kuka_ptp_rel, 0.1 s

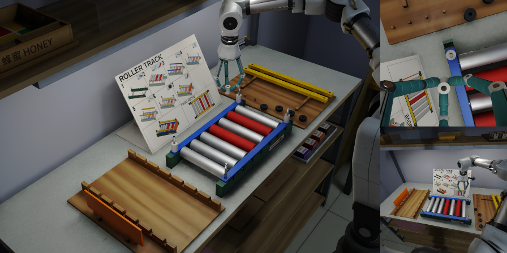R joints 120 33 -120 74 -72 82 80, 653 -197 954, 5 -9 -99, -70 71 -10, 14, tips 0 -13 199, 12 7 199, -12 7 200. Torso joints 282. Base. Camera -110 938 1815, 51 -61 -61, -77 -64 -1

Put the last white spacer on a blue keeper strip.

PTP_REL {A1 0.79, A2 -1.27, A3 0.24, A4 2.88, A5 0.53, A6 -0.47, A7 3.75}
GRIP(0.0)
